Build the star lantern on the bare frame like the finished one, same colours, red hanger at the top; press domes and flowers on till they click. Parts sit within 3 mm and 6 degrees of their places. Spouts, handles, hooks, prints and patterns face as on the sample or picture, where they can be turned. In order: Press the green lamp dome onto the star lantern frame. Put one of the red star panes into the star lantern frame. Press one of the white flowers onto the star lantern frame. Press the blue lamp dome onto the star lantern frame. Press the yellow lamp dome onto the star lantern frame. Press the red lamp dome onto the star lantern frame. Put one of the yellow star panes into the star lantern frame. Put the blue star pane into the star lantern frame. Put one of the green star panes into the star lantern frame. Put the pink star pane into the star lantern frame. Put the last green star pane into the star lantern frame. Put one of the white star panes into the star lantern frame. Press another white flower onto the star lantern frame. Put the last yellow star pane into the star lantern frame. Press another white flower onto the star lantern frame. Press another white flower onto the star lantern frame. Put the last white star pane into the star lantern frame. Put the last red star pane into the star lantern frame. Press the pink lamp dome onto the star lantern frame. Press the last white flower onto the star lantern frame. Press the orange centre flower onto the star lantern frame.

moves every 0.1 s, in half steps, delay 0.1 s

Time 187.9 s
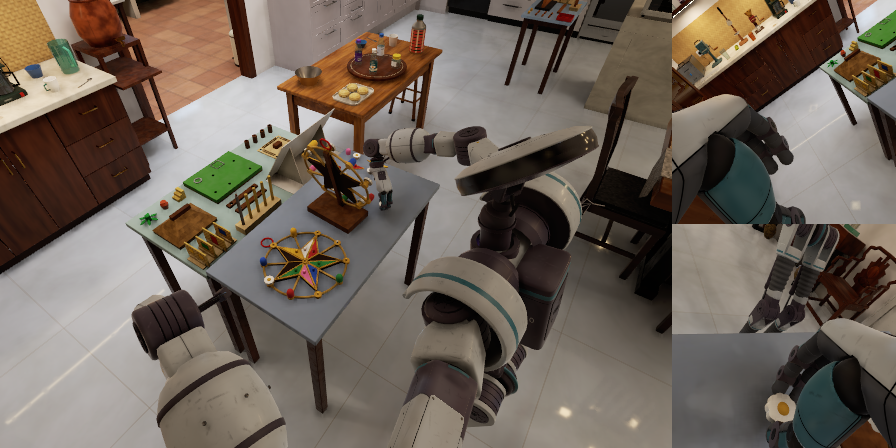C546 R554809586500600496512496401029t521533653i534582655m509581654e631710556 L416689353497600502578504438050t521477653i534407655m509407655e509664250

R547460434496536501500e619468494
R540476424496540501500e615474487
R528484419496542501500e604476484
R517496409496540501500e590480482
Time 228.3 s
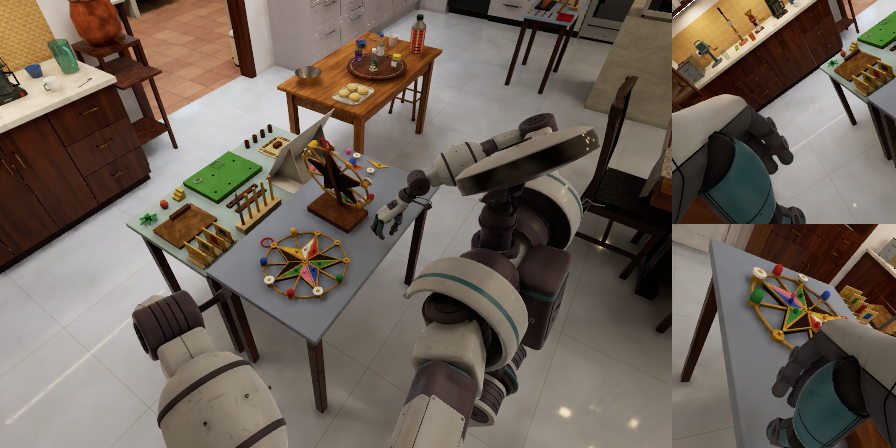C546 R555804538498600500404498472024t522536653i533580654m509580655e680696546 L417689353497600502578504438050t521477653i534407655m509407655e509664250

R564496598501516496500
R555496603499516496500
R545494610499518498500
R536492615500520500500
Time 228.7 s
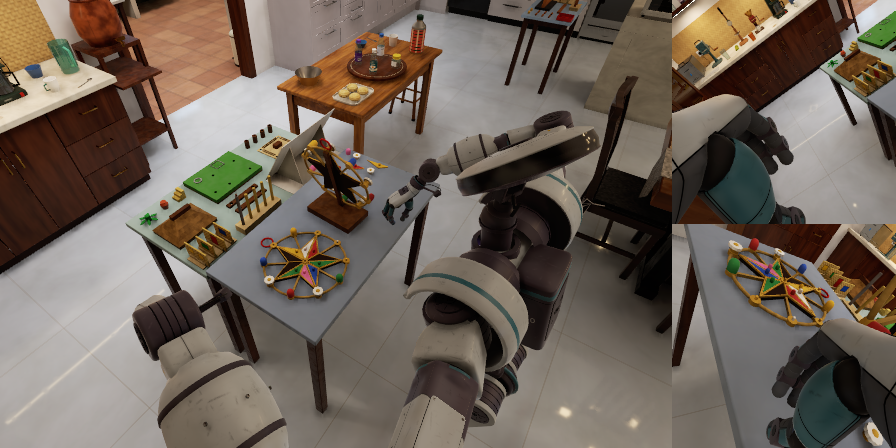C546 R567803559499600500401499483024t522536653i533580654m509580655e687692542 L417689353497600502578504438050t521477653i534407655m509407655e509664250

R526490615500522500500
R518490618502524499500e490492507
R510490618502526499500e481496512
R502488627502530499500e475504514
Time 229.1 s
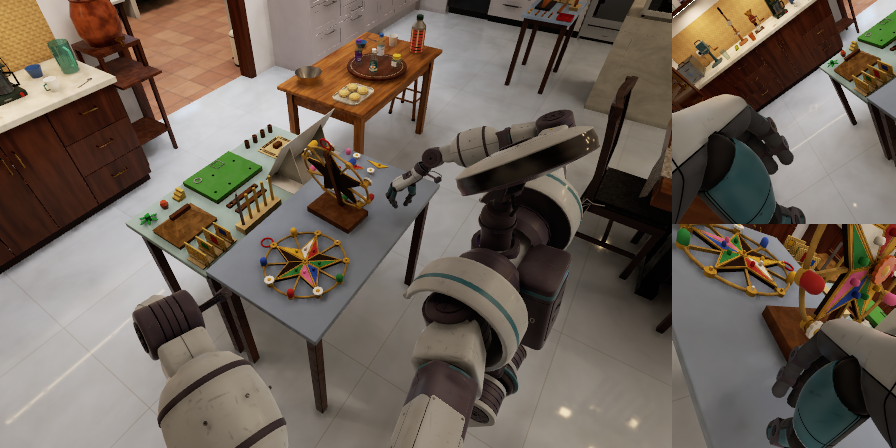C546 R571801582499600500400499499024t522536653i533580654m509580655e686691543 L417689353497600502578504438050t521477653i534407655m509407655e509664250

R498490628502530499500e471510515
R495500618502530499500e465514517
R489500618502534501500e458514521
R485500617502536501500
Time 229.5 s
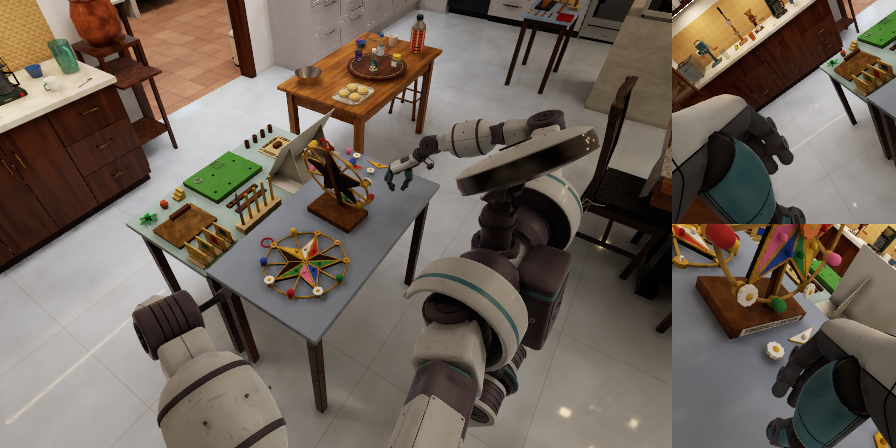C546 R570800607499600500402499522024t522536653i533580654m509580655e679694547 L417689353497600502578504438050t521477653i534407655m509407655e509664250

R482504616502538501500
R480506616502540501500
R477510613502540501500
R474512610504540499500
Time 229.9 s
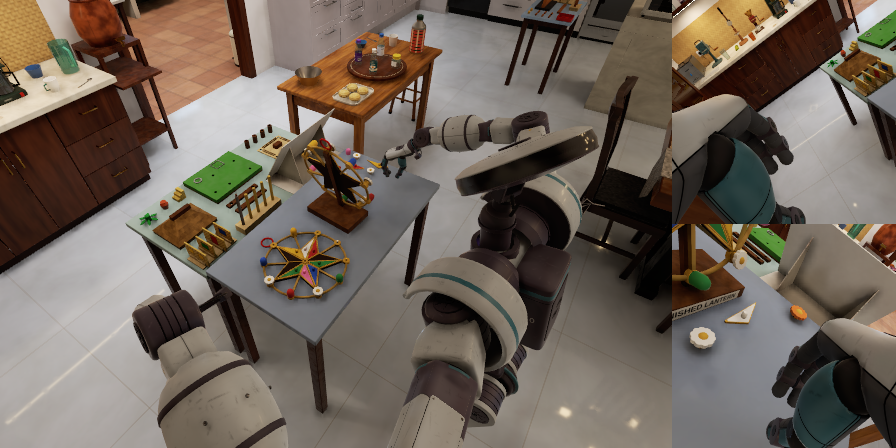C546 R566801631498600500412498547024t522536653i533580654m509580655e666698551 L417689353497600502578504438050t521477653i534407655m509407655e509664250

R474514608504542499500e415512523
R475516605504542499500e409512523
R474516602504542501500e402516521
R475524597504540499500
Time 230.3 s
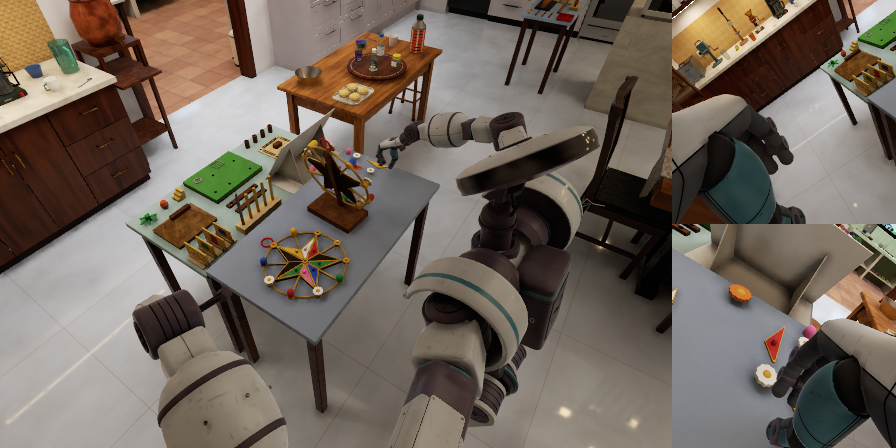C546 R561804652498600501429498571024t522536653i533580654m509580655e648702556 L417689353497600502578504438050t521477653i534407655m509407655e509664250

R473518591504538499500
R479522571504530499500
R485522548504522499500
R493514525504512499500
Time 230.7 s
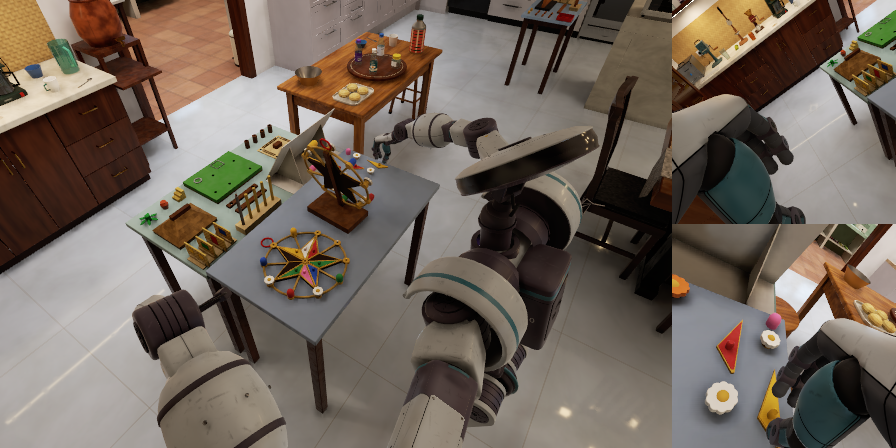C546 R557807667498600502446497584024t522536653i533580654m509580655e629708556 L417689353497600502578504438050t521477653i534407655m509407655e509664250

R496506507
hold
hold
hold
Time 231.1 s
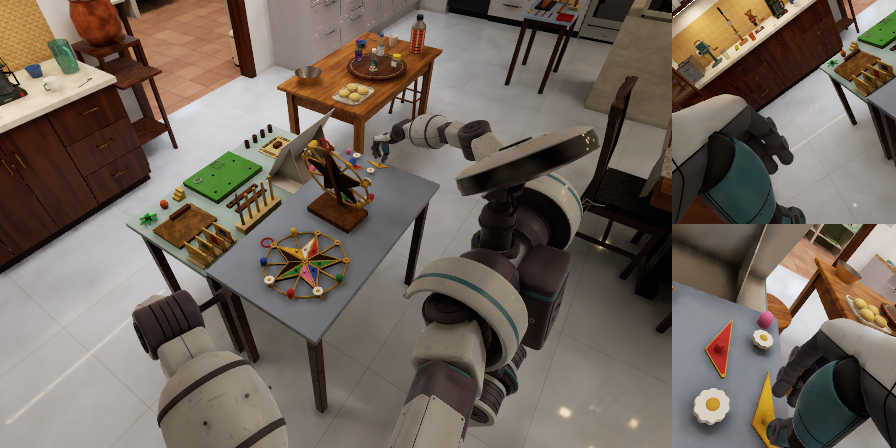C546 R557807668498600504448496585024t522536653i533580654m509580655e627709556 L417689353497600502578504438050t521477653i534407655m509407655e509664250

hold
R498504499
hold
hold
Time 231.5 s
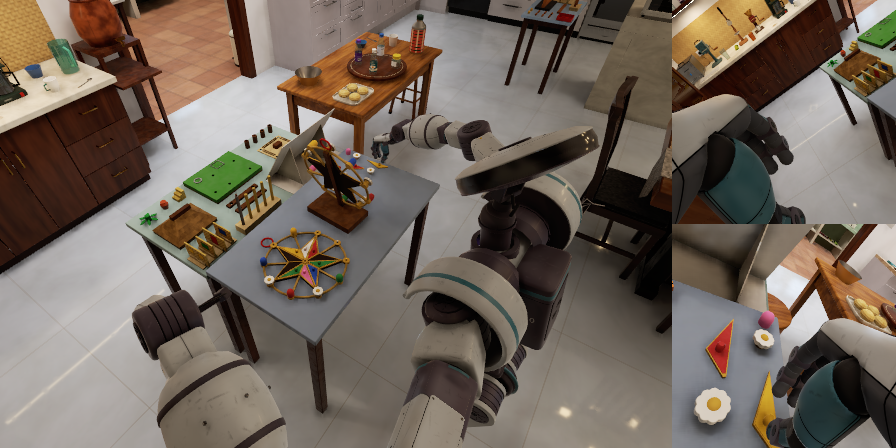C546 R556808668499600504448496585024t522536653i533580654m509580655e627709556 L417689353497600502578504438050t521477653i534407655m509407655e509664250

hold
R502514501
R505528503
R504538501
R502534501
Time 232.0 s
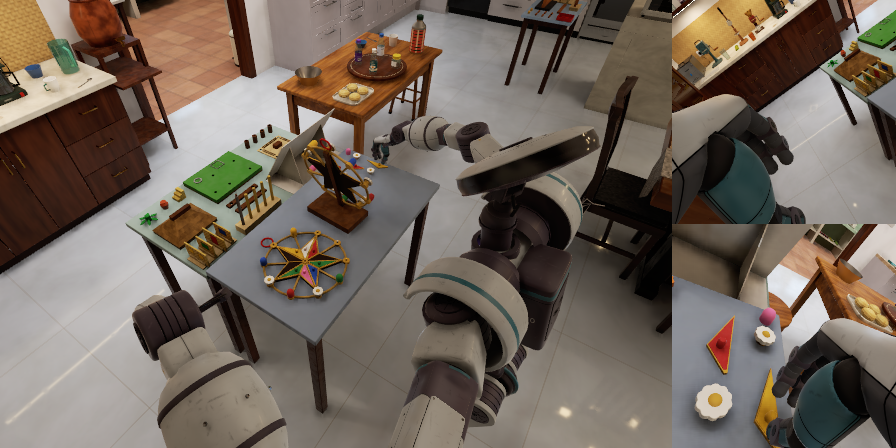C546 R557812668499600503447496585024t522536653i533580654m509580655e624713555 L417689353497600502578504438050t521477653i534407655m509407655e509664250

R500526500
R500520500
hold
hold
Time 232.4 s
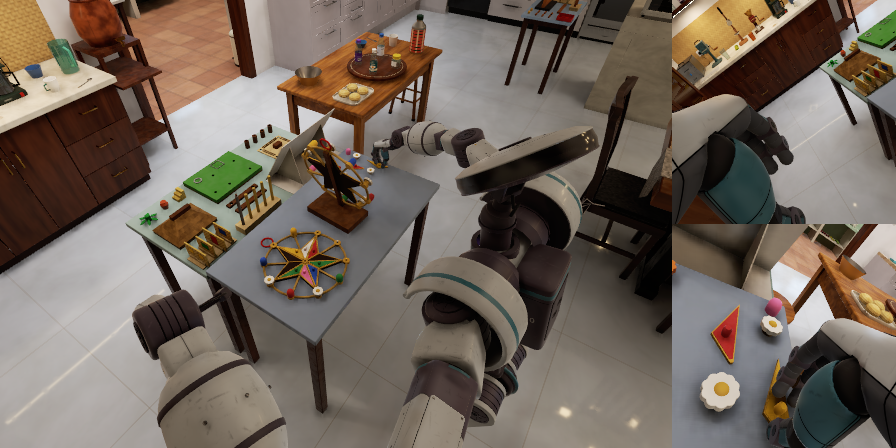C546 R557817669499600504448496585024t522536653i533580654m509580655e622716554 L417689353497600502578504438050t521477653i534407655m509407655e509664250

hold
R500502500t500505500i500498501m500496500
Rt500506500i500497501m500495500
Rt500506500i500495500m500495500
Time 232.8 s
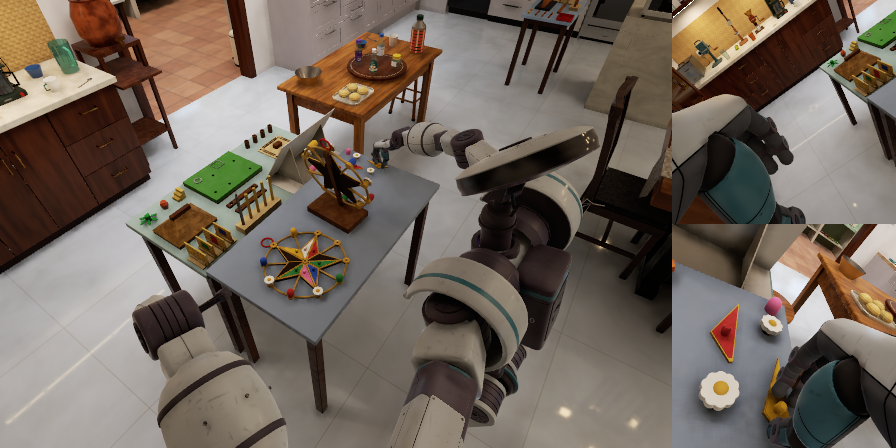C546 R557817669499600504448496585018t522539653i533579655m509577655e622716554 L417689353497600502578504438050t521477653i534407655m509407655e509664250

Rt500505500i500493500m500495500
Rt500505500i500494500m500495500
Rt500505500i500494500m500495500
Rt500500499i500499499m500494499
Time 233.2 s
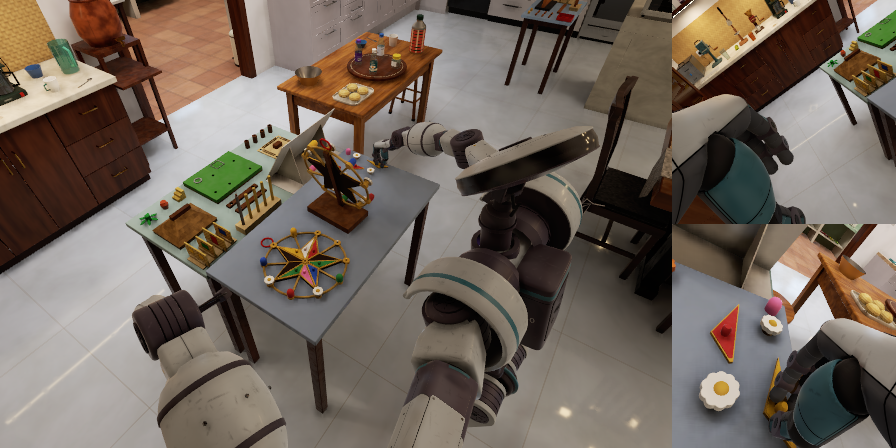C546 R557817669499600504448496585007t522544654i534573655m509571655e622716554 L417689353497600502578504438050t521477653i534407655m509407655e509664250

Rt500502499i500497499m500499499 L500500500
Rt500506498i500496499m500499499
Rt500509498i499495499m500498499
hold
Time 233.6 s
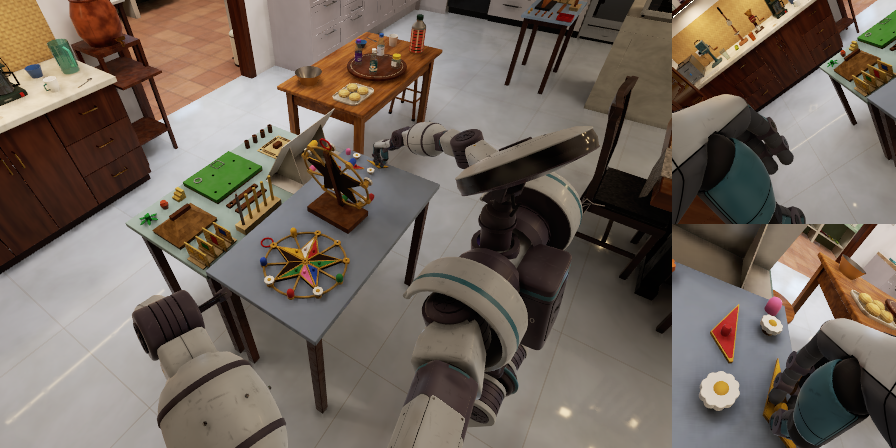C546 R557817669499600504448496585002t521547653i534570655m509569654e622716554 L417689353497600502578504438050t521477653i534407655m509407655e509664250

hold
Ri499495498m499497498
hold
hold
hold
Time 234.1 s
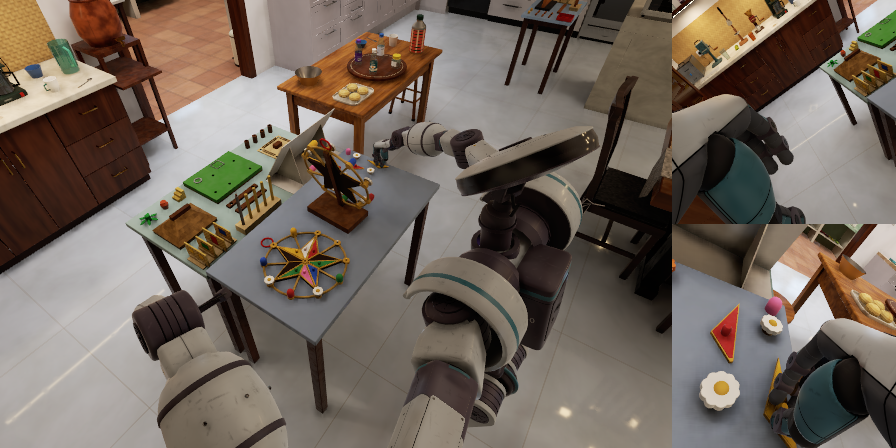C546 R557817669499600504448496585001t521547653i533570654m508568653e622716554 L417689353497600502578504438050t521477653i534407655m509407655e509664250

hold
R501498502
hold
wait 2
R501484498
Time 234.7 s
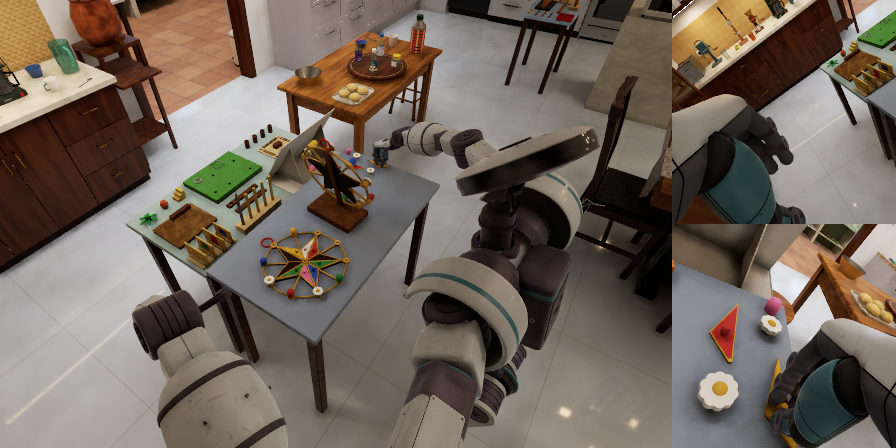C546 R557816669499600504448496585001t521547653i533570654m508568653e622716554 L417689353497600502578504438050t521477653i534407655m509407655e509664250

R502468491
R506446471500498500500e568430518
R511438447t502507498m500498500
R520434419498496499500
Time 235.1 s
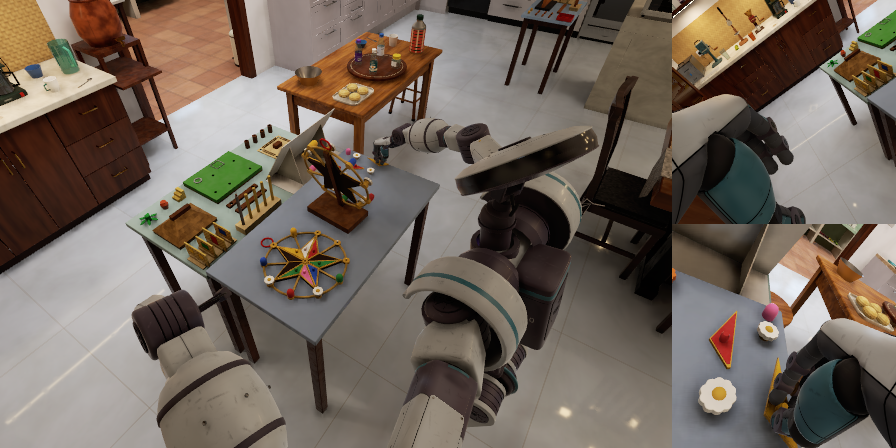C546 R558809665499600504447496585001t521547653i533570654m508568653e634704557 L417689353497600502578504438050t521477653i534407655m509407655e509664250

R521440396496492499500t502508498
R521444381496488499500t501510497i499494498m500497499
R519448375496484499500
R518456372496480499500
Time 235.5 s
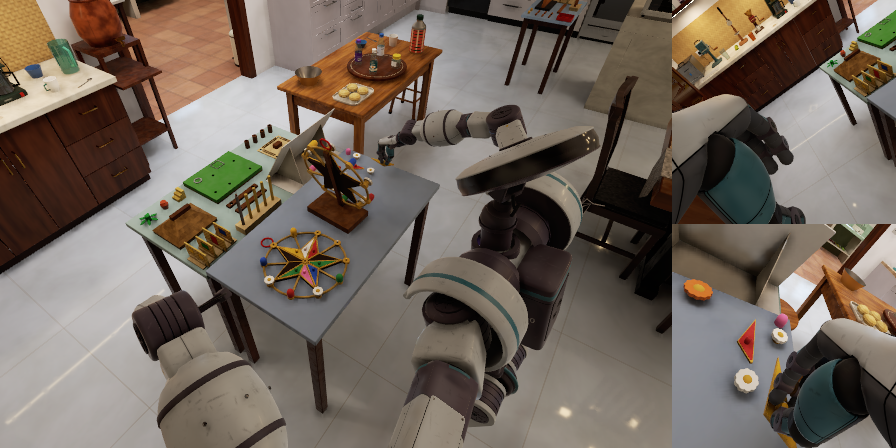C546 R562797644500600503442497581001t521548653i534570654m508568654e659691554 L417689353497600502578504438050t521477653i534407655m509407655e509664250

R518462370496476499500
R515470368495472497500
R513474367495468497500
R510480366493462498500
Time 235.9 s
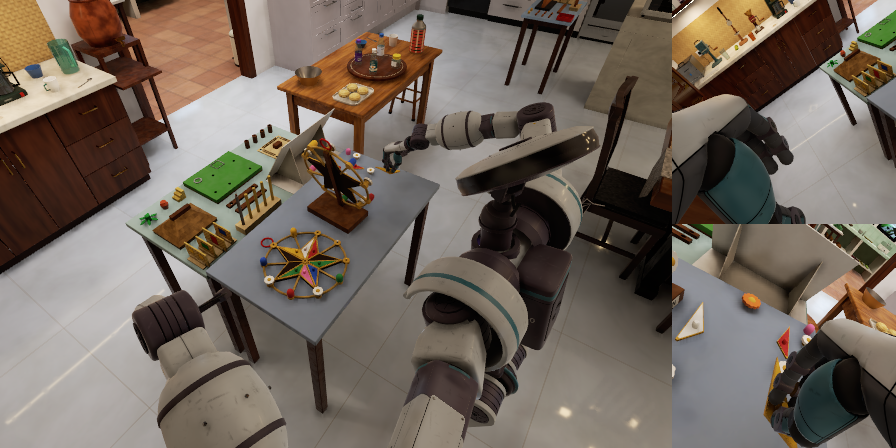C546 R566790618500600502429499570001t521548653i534570654m509568654e678688548 L417689353497600502578504438050t521477653i534407655m509407655e509664250

R510488366493458496500
R506494365494454495500
R501498364494448495500
R497502363494444495500
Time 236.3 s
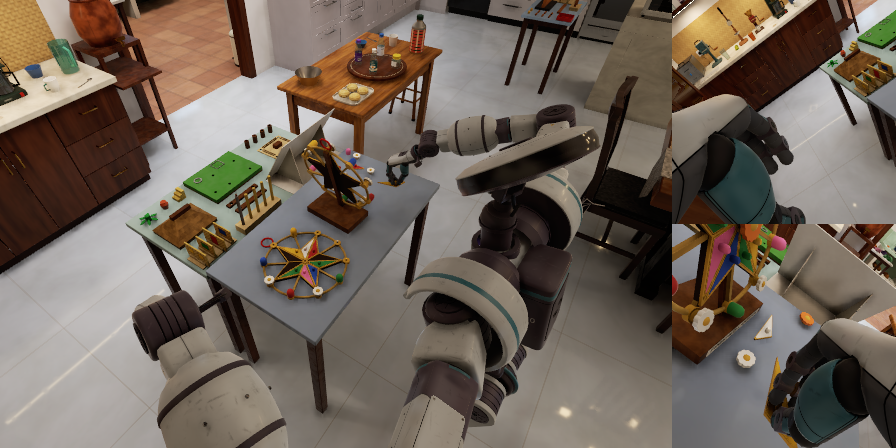C546 R568788591503600500411502546001t521548653i534570654m509568654e689687542 L417689353497600502578504438050t521477653i534407655m509407655e509664250

R493504364496440495500
R489508364496438495500
R485510365496434495500
R478512369496432495500e470500519
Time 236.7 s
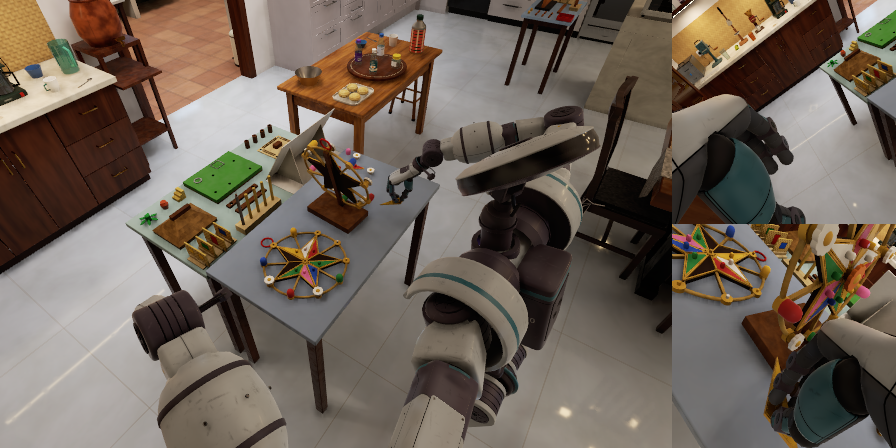C546 R566789563506600501400506506001t521548653i534570654m509568654e690687541 L417689353497600502578504438050t521477653i534407655m509407655e509664250

R473512374498430494500
R468510376500428494500
R462510378500428494500
R459508389500432494500
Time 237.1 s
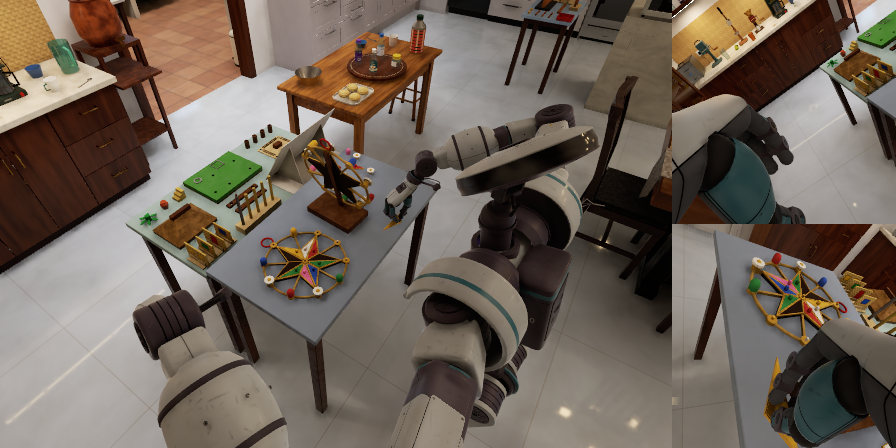C546 R561791538509599506409510460001t521548653i534570654m509568654e680688547 L417689353497600502578504438050t521477653i534407655m509407655e509664250

R452506395500430494500e397504545
R447506399500430494500e382502545
R443504404503432495500e370506540
R438504412503432497500e364508534
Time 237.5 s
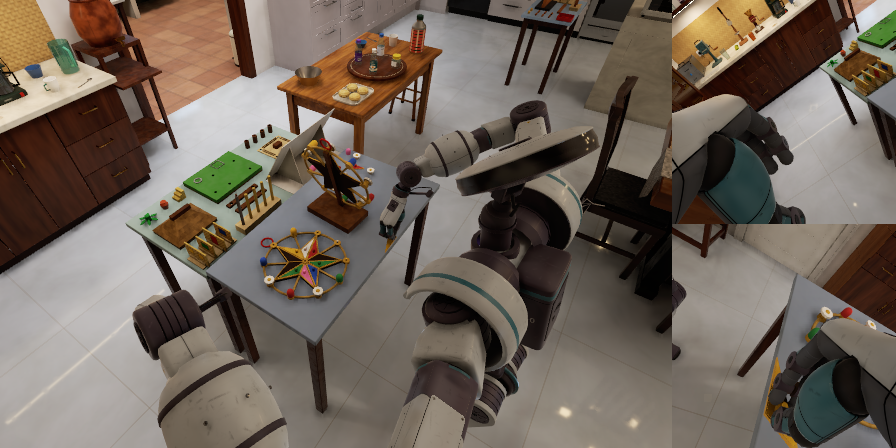C546 R552792517509599511439514422001t521548653i534570654m509568654e657689555 L417689353497600502578504438050t521477653i534407655m509407655e509664250

R436504417503432497500e355510526
R430502425503432497500e349508520
R428502432502432499500e346510508
R422504442502432499500e349510499
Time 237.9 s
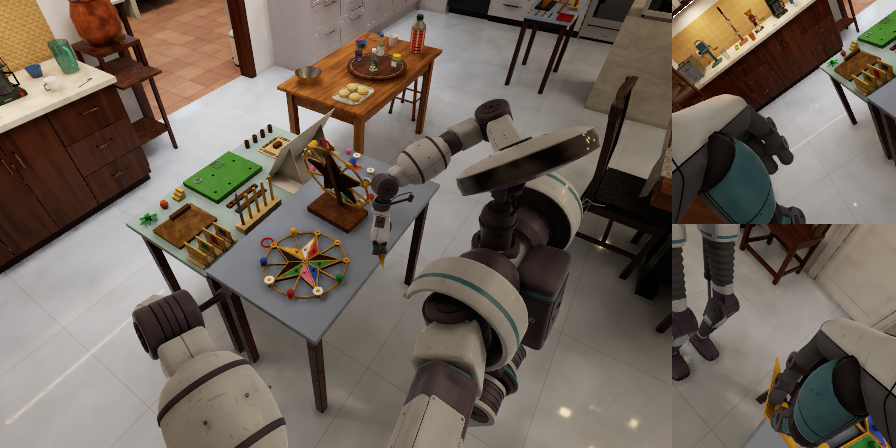C546 R538793500503598517483517403001t521548653i534570654m509568654e627691559 L417689353497600502578504438050t521477653i534407655m509407655e509664250

R417502454500434500500e351510490
R413504465499434498500e354512480
R410510479498434499500e360516472
R400508500496432499500e368516464
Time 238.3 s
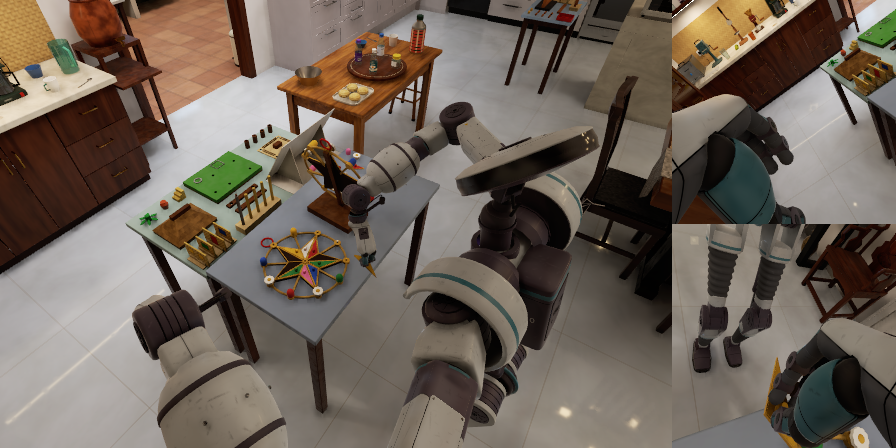C546 R521794491496599516530517406001t521548653i534570654m509568654e598693555 L417689353497600502578504438050t521477653i534407655m509407655e509664250

R394514521493434496500e370520455
R390522545491436492500e375524450
R388526564491442490500e378526440
R395534581490448488500e385532434
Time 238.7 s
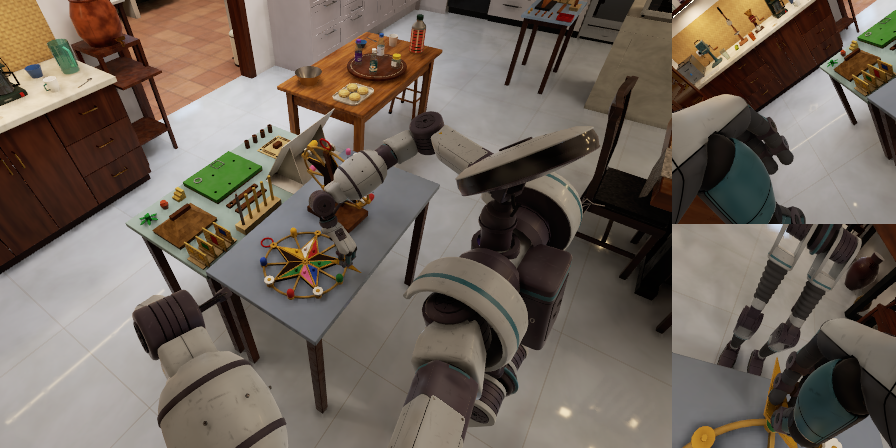C546 R499797496493600507569509429000t521548653i534570654m509568654e572698545 L417689353497600502578504438050t521477653i534407655m509407655e509664250

R402536592492456488500t502509497i498493498e389534427
R424542583494466487500e406536428
R446544566497478490500e425536437
R469540543501488496500e453528455
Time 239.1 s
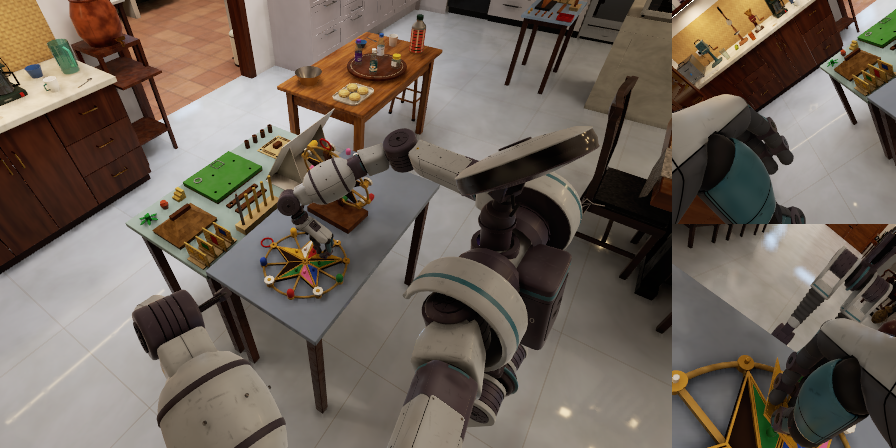C546 R481805511502600497587497451000t521548653i533570655m509567654e552706530 L417689353497600502578504438050t521477653i534407655m509407655e509664250

R488536522
R498524509504498501500
R504512505t502508498
Rt502506498i499495498m500499499
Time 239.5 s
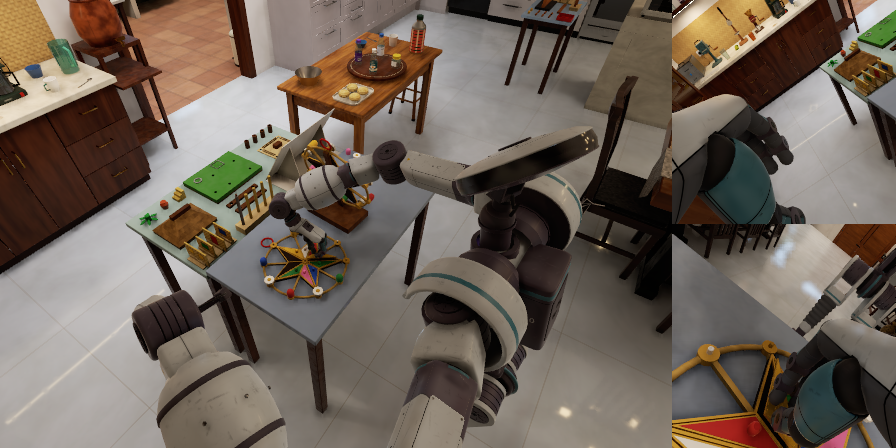C546 R478811515504600497589495455000t521548653i533570655m509567654e549710526 L417689353497600502578504438050t521477653i534407655m509407655e509664250

hold
hold
R501502502502502506500
R501502502503502512500
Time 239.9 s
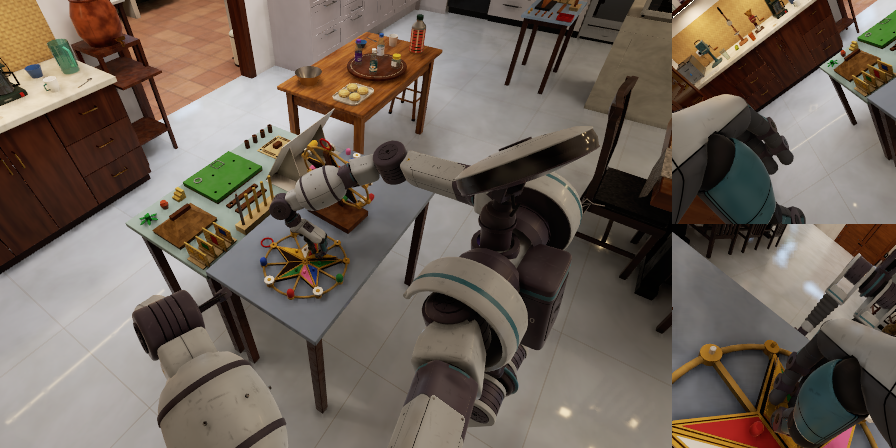C546 R479811515503600498589496455001t522547653i533570655m509567653e550709527 L417689353497600502578504438050t521477653i534407655m509407655e509664250

R503504503503502512500
R504508499
R506508498499502502500
R508504498
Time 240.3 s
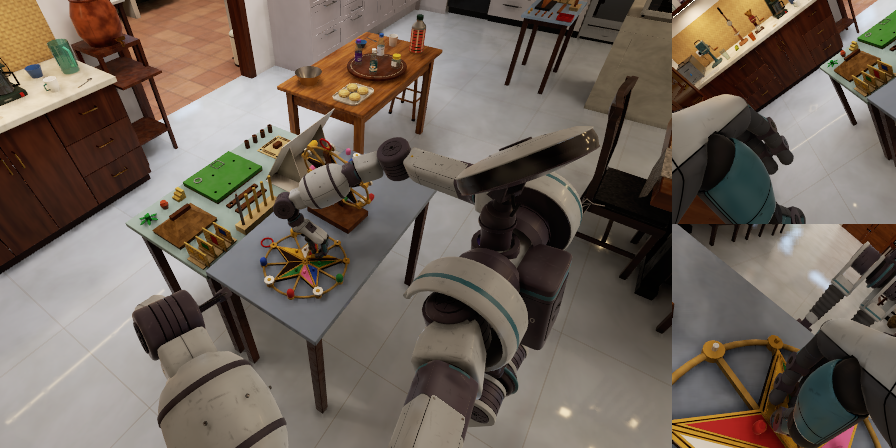C546 R479812516497600500589502454001t522547653i533570655m509567653e553709530 L417689353497600502578504438050t521477653i534407655m509407655e509664250

R510500499
R510502497
R504506499501500496500
R498508501500500492500
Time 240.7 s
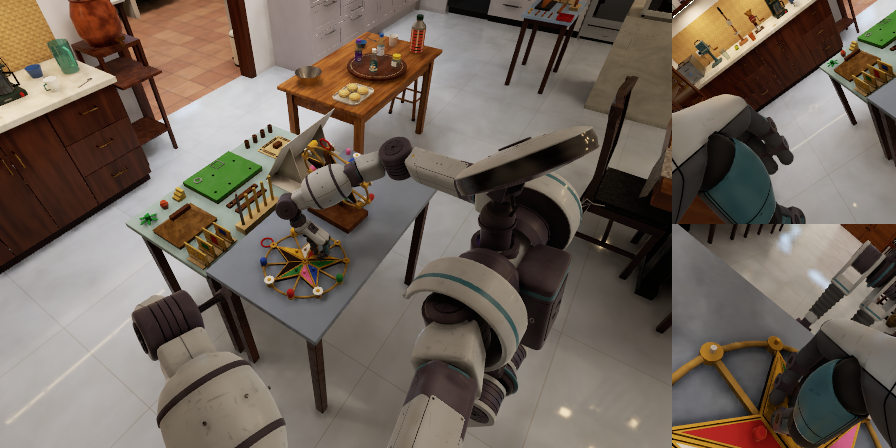C546 R481813515497600500588503453001t522547653i533570655m509567653e554709531 L417689353497600502578504438050t521477653i534407655m509407655e509664250

R492510502500500492500
R490510501500500494500
R492508500501500496500
R502500501500500500500i499494498
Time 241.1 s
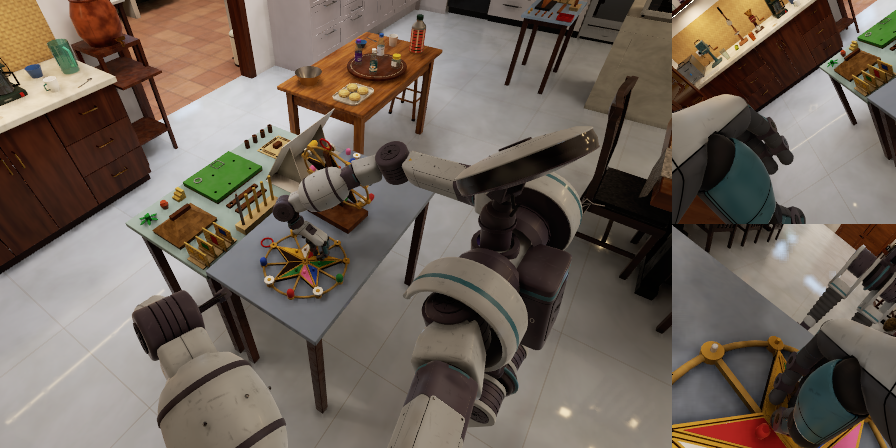C546 R480814515502600499588498453001t522548652i534571655m509568654e550712527 L417689353497600502578504438050t521477653i534407655m509407655e509664250

Rt501506498i499492497m500497499
Rt501507498
Ri498494498m500498500
Rt501508498i499496499m500498499
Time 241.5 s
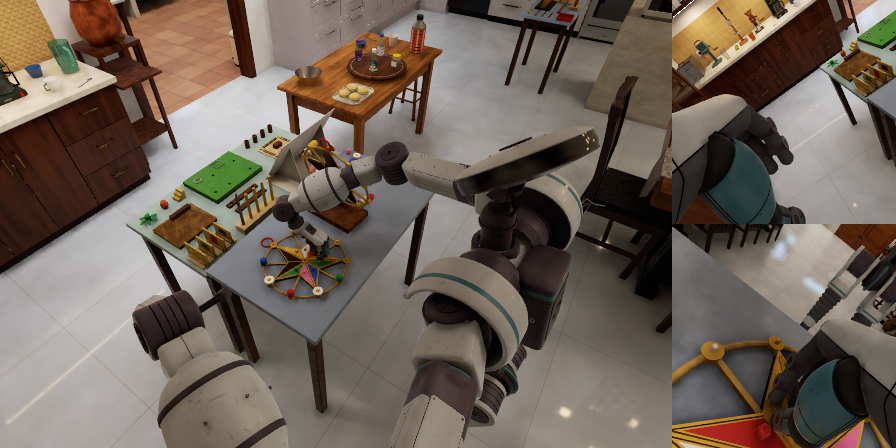C546 R480814515502600499588498453000t522548652i534569654m509568653e551711528 L417689353497600502578504438050t521477653i534407655m509407655e509664250

hold
R500498500t501506499
R500490500
R500480500
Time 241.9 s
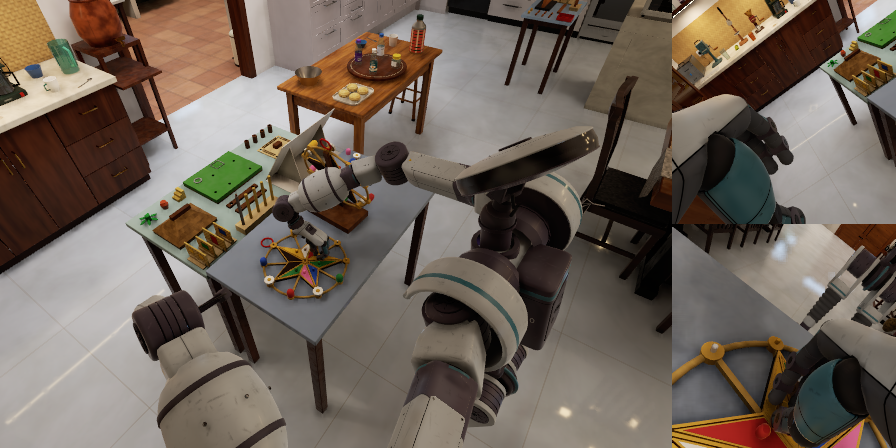C546 R480814515502600499588498453000t522548653i534569655m509568653e551711528 L417689353497600502578504438050t521477653i534407655m509407655e509664250

R498482501500500506500
R498490499500504513500
R499498496498506515500
R497498497496506516500
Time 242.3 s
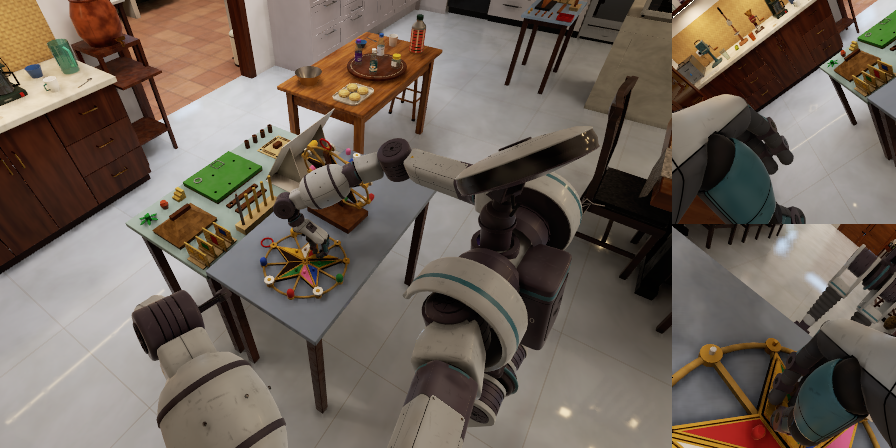C546 R480811515496600499587503452000t522548653i534570655m509568653e555709532 L417689353497600502578504438050t521477653i534407655m509407655e509664250

R498498501497504511500
R498500501
R500500500499500502500
hold
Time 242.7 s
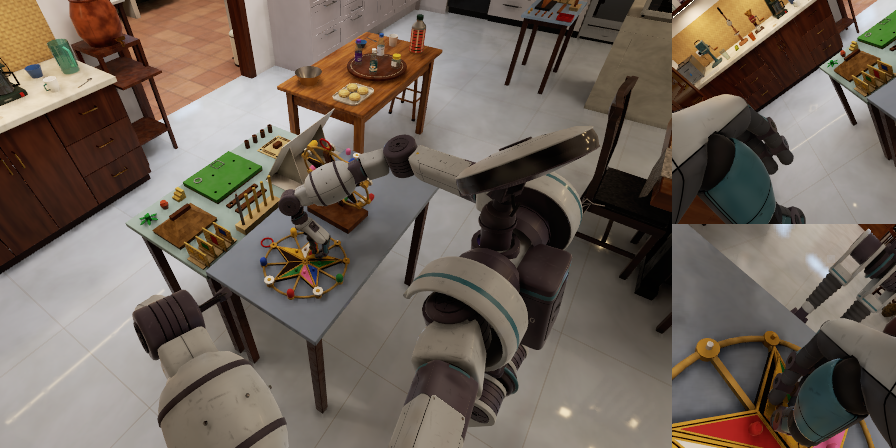C546 R479811515490599498586508450000t522548653i534570655m509568653e558709534 L417689353497600502578504438050t521477653i534407655m509407655e509664250

hold
hold
R498502501505498496500
R496502499516494489500
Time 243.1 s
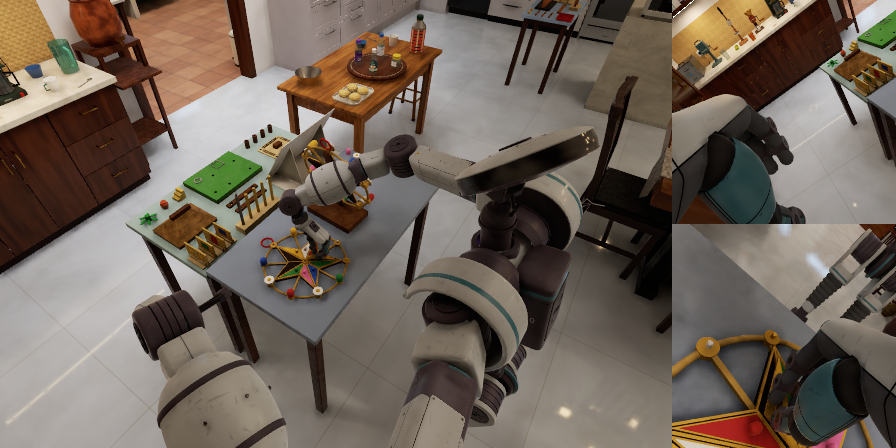C546 R479811515490600499586508450001t522548653i534569655m509568653e558709534 L417689353497600502578504438050t521477653i534407655m509407655e509664250

R493504498519494486500e458490471
R495506497
R502508499t501506498m500499500
R510506499500498500500
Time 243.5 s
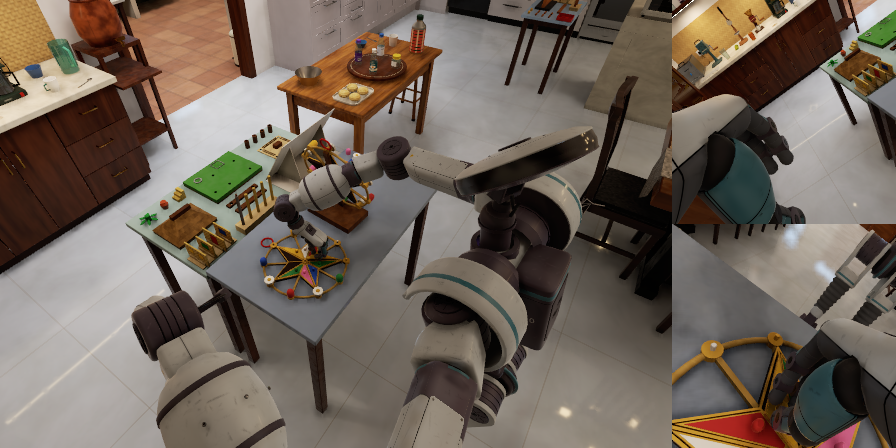C546 R478812515496600507588507453001t522548653i534570655m509568654e553708530 L416689353497600502578504438050t521477653i534407655m509407655e509664250

R515502500
R515502500m500498499
R506504498501500498500
R498508499500500494500
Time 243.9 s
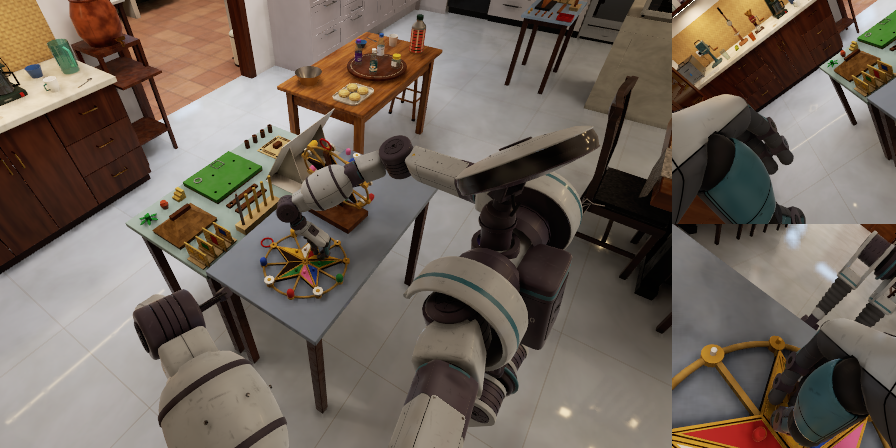C546 R481813515496600507588507454000t522548653i534569655m509568654e554708531 L417689353497600502578504438050t521477653i534407655m509407655e509664250

R492510500500500492500
R492510502500500492500
R492508502
R500500500500500500500
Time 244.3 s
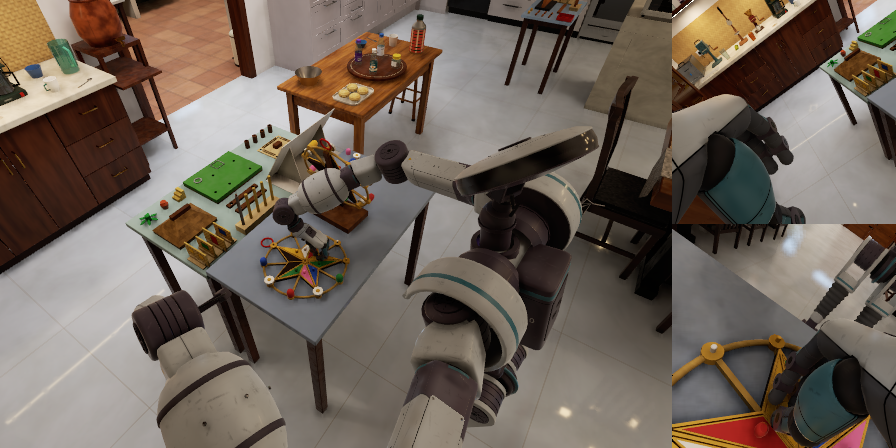C546 R480814515502600506589502454000t522548653i534570655m509568654e550710527 L417689353497600502578504438050t521477653i534407655m509407655e509664250

Rt501507498m500497499
R501500502
hold
Rt501508498
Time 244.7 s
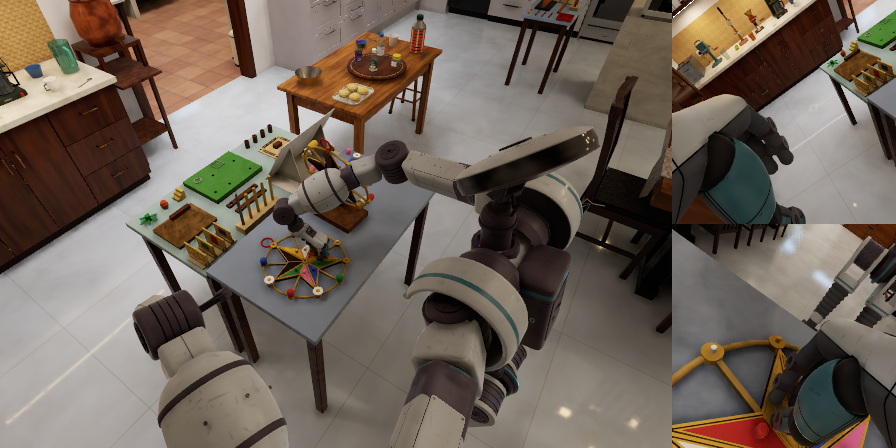C546 R480814515501600506589502454000t522548653i534570655m509568654e551710528 L417689353497600502578504438050t521477653i534407655m509407655e509664250

R500500500
hold
Rt500503499i499498500m500499500
Rt500499500i500501500m500500499
Rm500501500
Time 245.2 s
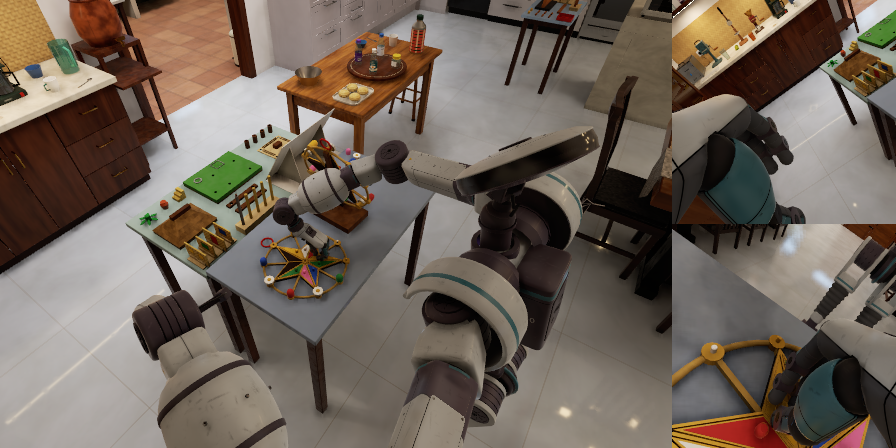C546 R480814515501600506589502454002t522547653i534571655m509568654e551710528 L417689353497600502578504438050t521477653i534407655m509407655e509664250

Rt500499500
Ri500501500m500501500
Rt500498500i500502500m500502500
Rt500495500i500506500m500507500
Rt500494500i499507500m500509501
hold
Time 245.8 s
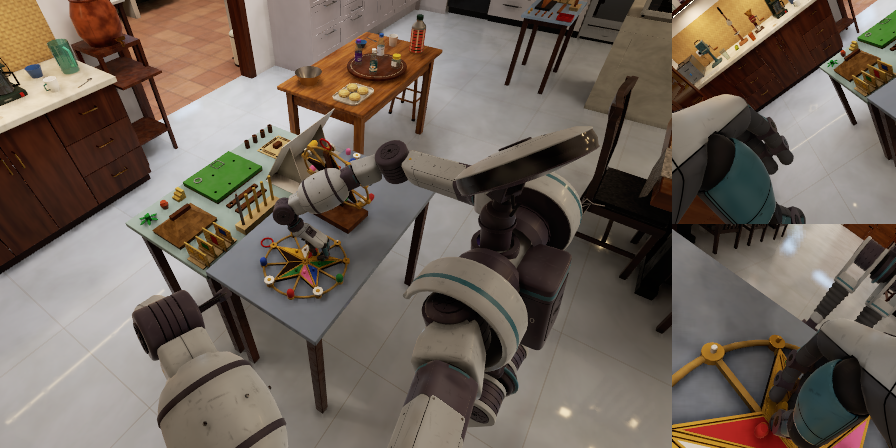C546 R480814515501600507589502454013t521542653i534576655m509575654e551710528 L417689353497600502578504438050t521477653i534407655m509407655e509664250

Ri499503500m500503501
R502492499i500499500m501501501
R505478496t500499500m501501501
R513460488503504503500t500495500i500502500m500504500
